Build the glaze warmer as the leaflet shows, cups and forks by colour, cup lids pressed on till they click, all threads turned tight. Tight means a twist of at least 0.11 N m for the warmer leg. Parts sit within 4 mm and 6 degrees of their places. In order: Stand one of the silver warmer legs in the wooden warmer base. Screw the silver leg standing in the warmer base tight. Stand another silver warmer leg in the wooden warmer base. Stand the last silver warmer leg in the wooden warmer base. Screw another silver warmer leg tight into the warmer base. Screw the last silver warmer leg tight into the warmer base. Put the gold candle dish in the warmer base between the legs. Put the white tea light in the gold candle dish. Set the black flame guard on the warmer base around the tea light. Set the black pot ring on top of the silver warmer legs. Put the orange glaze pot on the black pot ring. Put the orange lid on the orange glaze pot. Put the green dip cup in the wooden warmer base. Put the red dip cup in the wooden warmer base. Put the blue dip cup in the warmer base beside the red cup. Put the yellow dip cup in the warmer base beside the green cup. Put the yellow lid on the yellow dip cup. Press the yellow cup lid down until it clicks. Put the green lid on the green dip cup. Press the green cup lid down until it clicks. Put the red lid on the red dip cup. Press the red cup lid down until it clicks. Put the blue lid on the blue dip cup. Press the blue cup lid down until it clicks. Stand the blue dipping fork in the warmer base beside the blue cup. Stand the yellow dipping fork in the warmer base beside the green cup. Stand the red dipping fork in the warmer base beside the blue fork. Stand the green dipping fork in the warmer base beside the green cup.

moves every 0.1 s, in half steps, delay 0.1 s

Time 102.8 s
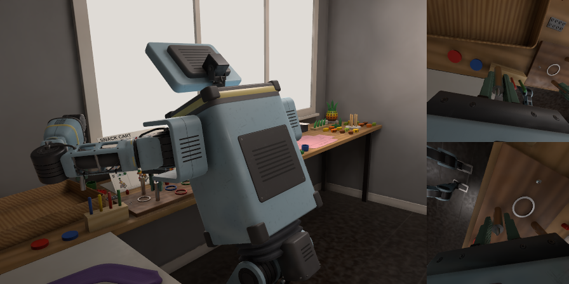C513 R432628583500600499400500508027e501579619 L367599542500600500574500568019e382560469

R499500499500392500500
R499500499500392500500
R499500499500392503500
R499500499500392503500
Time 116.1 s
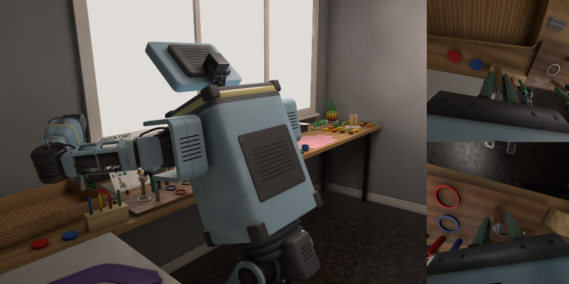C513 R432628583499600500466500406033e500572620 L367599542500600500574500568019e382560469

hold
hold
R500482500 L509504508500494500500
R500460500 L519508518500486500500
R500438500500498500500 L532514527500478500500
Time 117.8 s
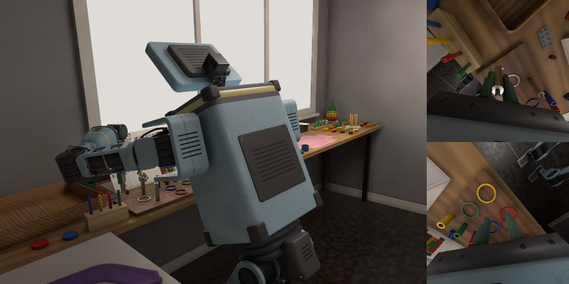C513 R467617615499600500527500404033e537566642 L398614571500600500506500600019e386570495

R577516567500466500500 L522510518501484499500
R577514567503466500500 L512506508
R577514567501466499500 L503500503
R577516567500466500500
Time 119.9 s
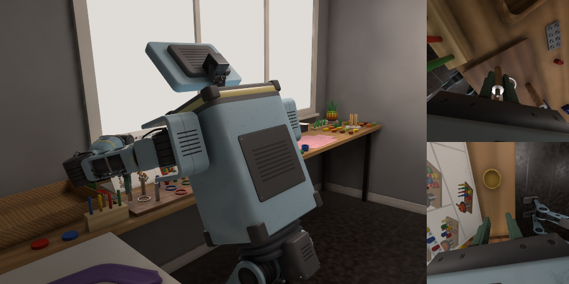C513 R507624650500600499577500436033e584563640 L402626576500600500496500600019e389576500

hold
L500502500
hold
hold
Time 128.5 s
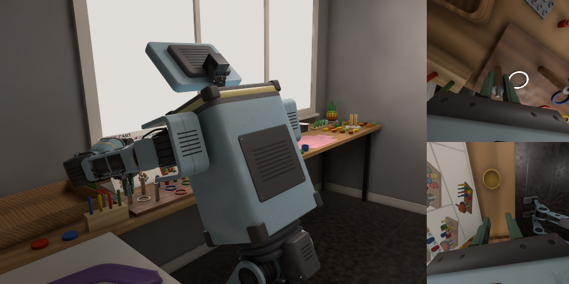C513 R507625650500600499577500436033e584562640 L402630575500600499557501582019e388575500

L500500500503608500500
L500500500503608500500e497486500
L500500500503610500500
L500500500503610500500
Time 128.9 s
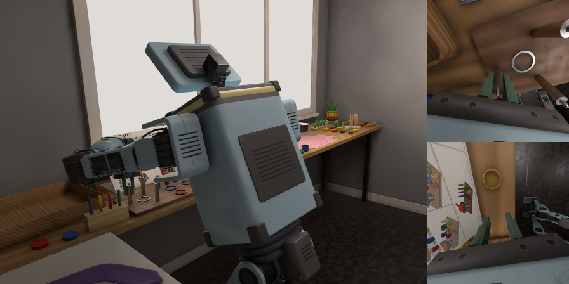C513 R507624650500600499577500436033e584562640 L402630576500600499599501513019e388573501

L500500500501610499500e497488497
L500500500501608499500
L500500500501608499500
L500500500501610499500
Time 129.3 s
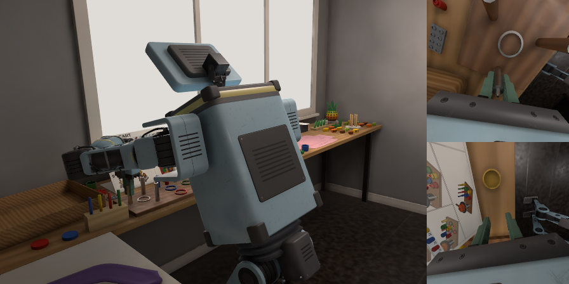C513 R507624650500600499577500436033e584562640 L402630576499600499577500436019e387570501

L500500500501610499500e497488497
L500500500501610499500
L500500500501610499500
L500500500501608499500
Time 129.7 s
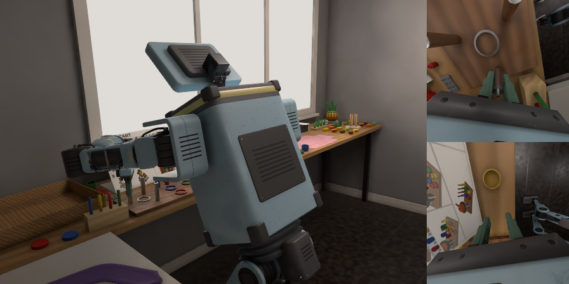C513 R507625650500600499577500436033e584562640 L402630575499600500504500400019e387568501

L500500500501610499500e497488500
L500500500501610499500
L500500500501610499500
L500500500501608499500
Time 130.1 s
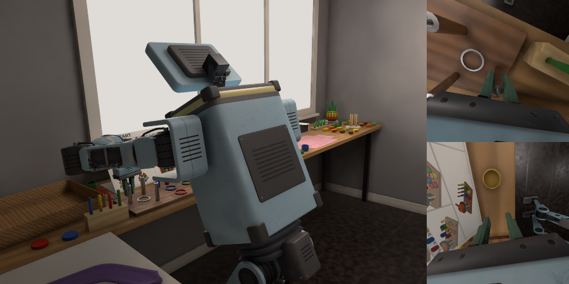C513 R507625650500600499577500436033e584563640 L402630575499600500429499429019e387567501

L500500500501610499500e499490499
L500500500501602499500
L500500500501562499500
L500500500501524499500
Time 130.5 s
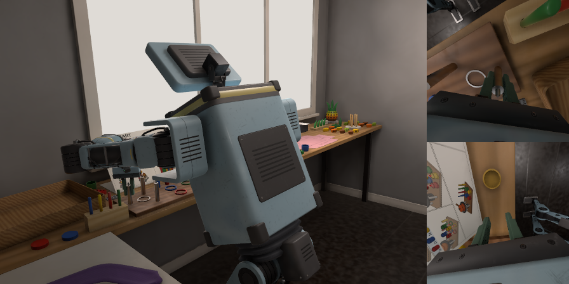C513 R507624650500600499577500436033e584562640 L402630575499600500400499502019e387565501

hold
hold
L500500500500498500510
L500500500500498500508
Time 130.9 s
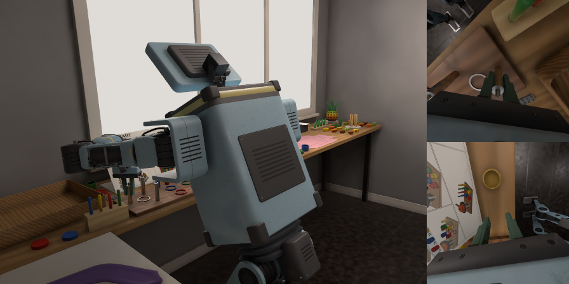C513 R507625650500600499577500436033e584562640 L402630575499600500401499512019e387565501

L500500500501500499500
hold
L500500500500492500500
L500500500500454500500
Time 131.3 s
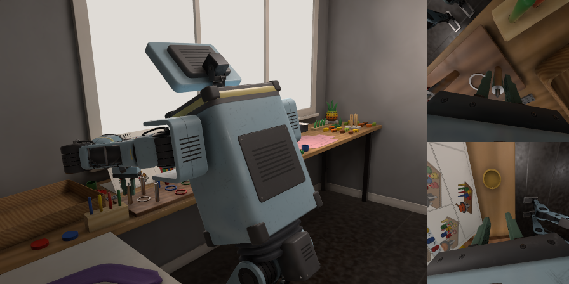C513 R507625650500600499577500436033e584562640 L402630575500600500401500512027e386565501

L500500500499414499500
L500500500499396499500e500502500
L501500501500392500500
L501500501500392500500
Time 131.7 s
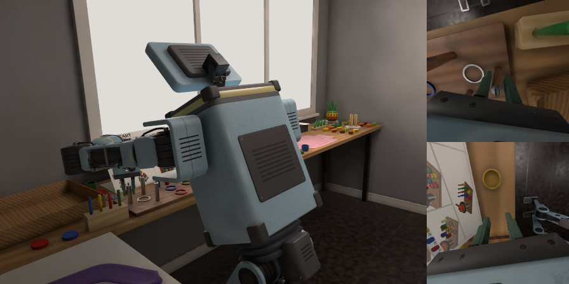C513 R507625650500600499577500436033e584562640 L402630575500600500409500459027e387566501

L500500500500392500500
L500500500499392501500e501504501
L500498500497390500500
L500500500499390499500
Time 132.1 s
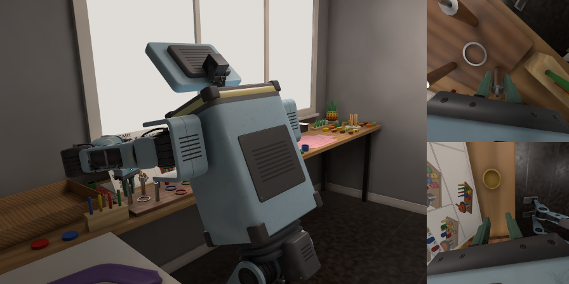C513 R507624650500600499577500436033e584562640 L402630575500600500468500405027e387568500

L500502500500392500500
L500500500500392500500e500504500
L500498500500392500500
L499500501500392500500
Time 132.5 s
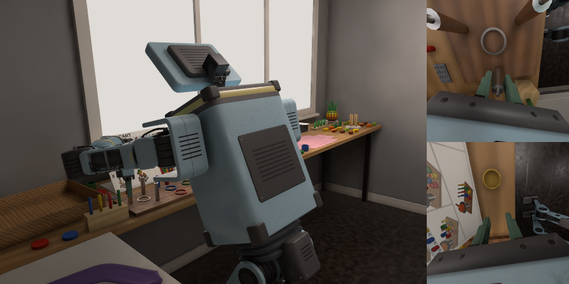C513 R507625650500600499577500436033e584563640 L402630575500600500548500412027e387570500

L499500501499392499500
L500500500499392499500e503506503
L500500500499390501500
L500500500500390500500
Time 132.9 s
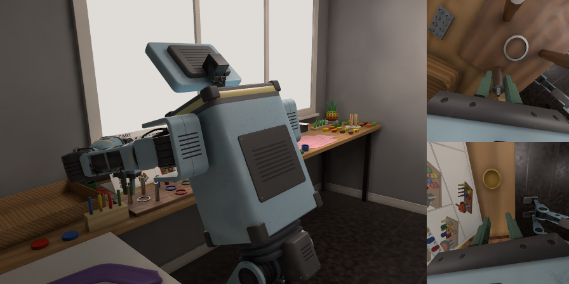C513 R507624650500600499577500436033e584562640 L402630576500600500597500475027e387572500

L500502500499392499500
L500500500499392499500e501506501
L500500500500392500500
L499500499500392500500
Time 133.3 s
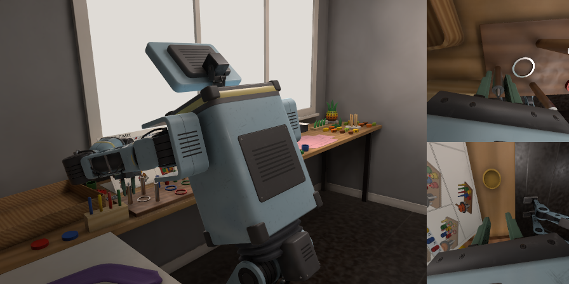C513 R507625650500600499577500436033e584562640 L402630576500600500584500554027e388574500

L499500499500392500500
L500500500500392500500e503508500
L501500501499392499500
L500500500499392499500
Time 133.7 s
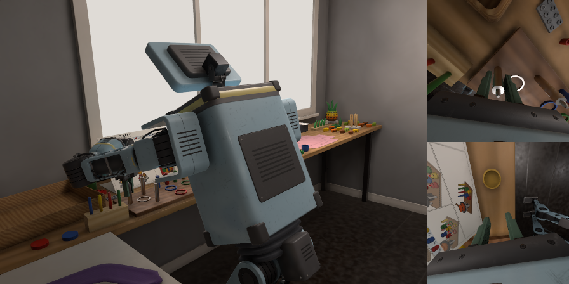C513 R507624650500600499577500436033e584562640 L402630575500600500518500598027e389576500

L500500500500392500500
L500500500500392500500e503510500
L500500500500398500500
L500500500500436500500
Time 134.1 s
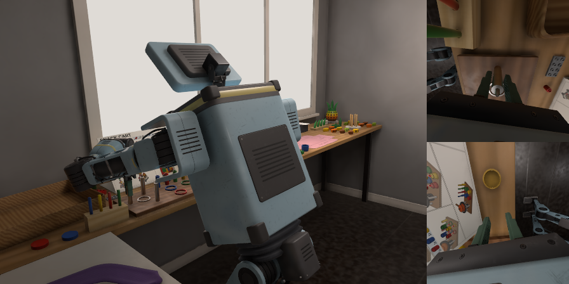C513 R507625650500600499577500436033e584562640 L402630575500600500440500580027e390579500

hold
hold
L500500500500500500485
hold
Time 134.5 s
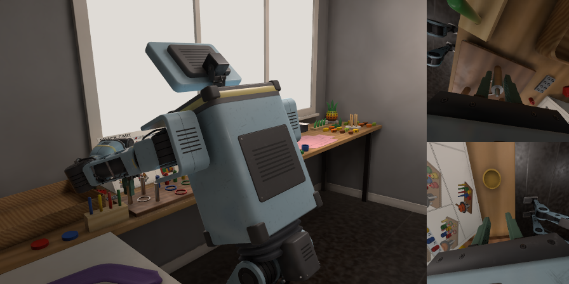C513 R507625650500600499577500436033e584562640 L402630575500600500420500560027e390581500

hold
hold
L499500499500508500492
L499500499500546500500
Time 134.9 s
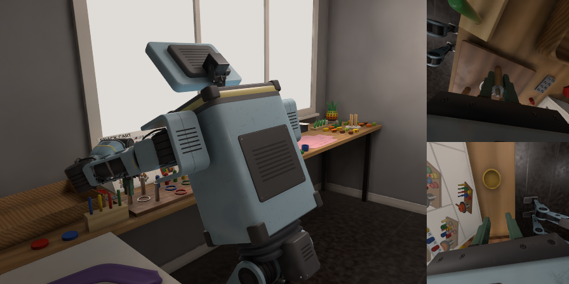C513 R507625650500600499577500436033e584562640 L402630575500600500420500560019e390581500

L499500501499586501500
L499500501500606500500e494482503
L499500501501608501500
L499500501501608501500
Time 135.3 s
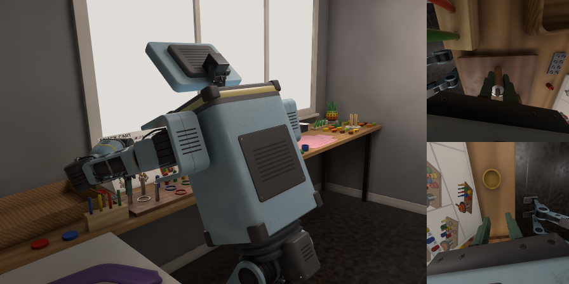C513 R507625650500600499577500436033e584562640 L402630575500600500463500593019e389578500

L499500501501610501500e496484499
L499500501501608501500
L500500500501608501500
L500500500501608501500
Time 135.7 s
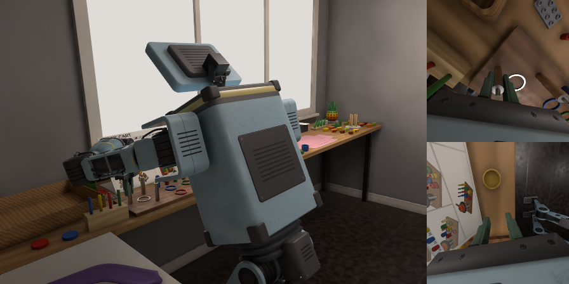C513 R507624650500600499577500436033e584562640 L402630575500600499543501591019e388575500

L500500500503610500500e496484499
L500500500503610500500
L500500500503608500500
L500500500501608499500
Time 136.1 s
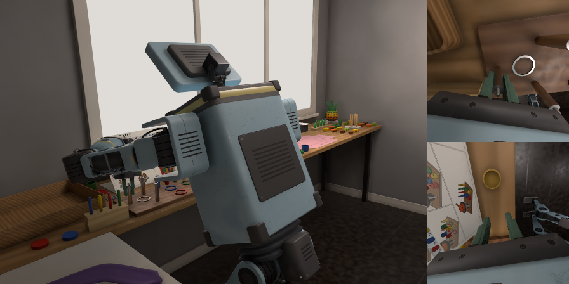C513 R507625650500600499577500436033e584562640 L402630576500600499595501530019e388573500

L500500500501608499500e497488500
L500500500501608499500
L500500500501608499500
L500500500501608499500
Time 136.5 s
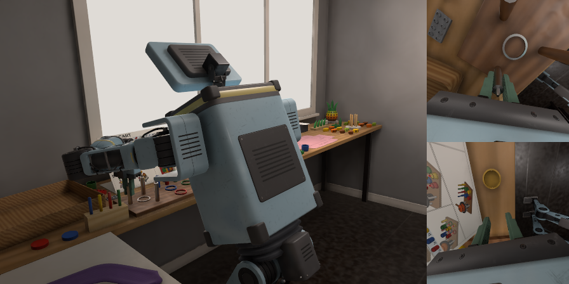C513 R507625650500600499577500436033e584562640 L402630576499600499587500451019e388571501

L500500500501608499500e497488500
L500500500501608499500
L500500500501608499500
L500500500501610499500
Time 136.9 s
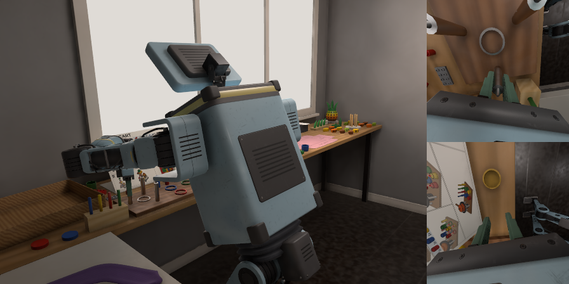C513 R507625650500600499577500436033e584562640 L402630576499600499523500403019e387569501

L500500500501610499500e499488499
L500498500501608499500
L500498500501610499500
L500498500501608499500
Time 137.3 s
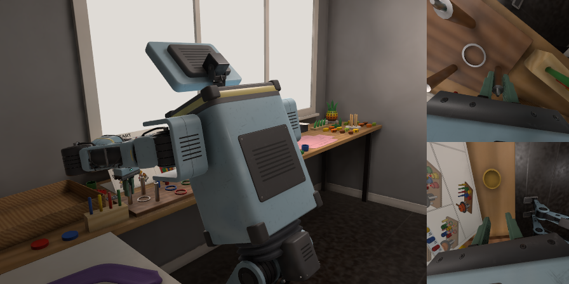C513 R507624650500600499577500436033e584562640 L402630575499600500444499417019e387567501

L500498500501608499500e497490500
L500498500501610499500
L500498500501602499500
L500498500500564500500
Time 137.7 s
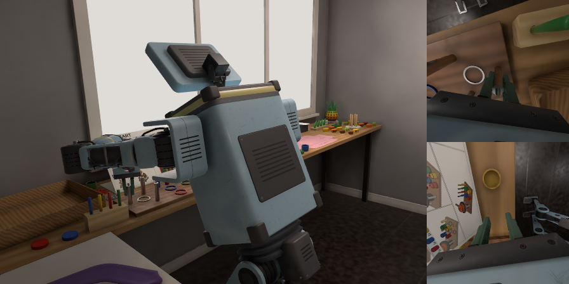C513 R507625650500600499577500436033e584563640 L402630575499600500401499485019e387566501

hold
hold
hold
hold
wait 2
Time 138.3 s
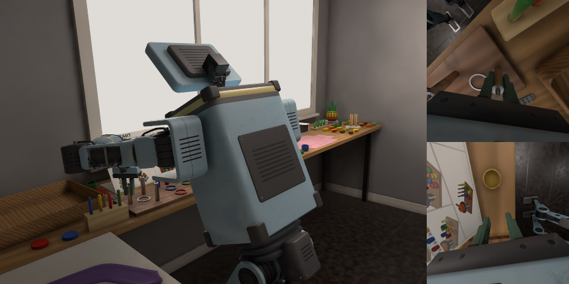C513 R507625650500600499577500436033e584562640 L402630575499600500401499512019e387566501

L500496500
hold
hold
L500496500500500500510
L500496500500500500508
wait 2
